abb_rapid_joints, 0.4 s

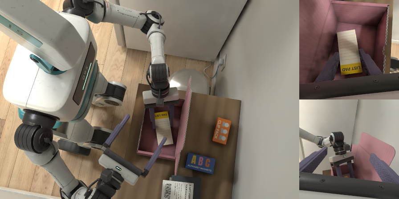R joints 24 28 19 131 -77 87 -18, 384 -134 272, 31 94 -16, 95 -32 -1, 128. L joints 54 19 -55 112 -122 87 6, 435 -55 35, 20 -50 -84, -93 -37 0, 59. Torso joints 236. Base. Camera 432 -291 1262, -6 25 -97, 97 24 1
T_ROB_R: MoveAbsJ [24.1,28.0,19.0,131.2,-77.4,86.8,-17.7], vmax, fine, tool0;
T_ROB_R: g_MoveTo 128.0;
T_ROB_L: MoveAbsJ [53.5,18.9,-54.8,112.3,-121.5,87.1,5.6], vmax, fine, tool0;
T_ROB_L: g_MoveTo 59.4;
Set_torso [235.5];
Set_base [0.0,0.0,0.0];

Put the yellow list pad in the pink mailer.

T_ROB_L: MoveAbsJ [52.5,19.2,-55.5,111.9,-122.5,85.8,5.0], vmax, fine, tool0;
T_ROB_L: g_MoveTo 70.4;
Set_base [-0.3,0.0,0.0];
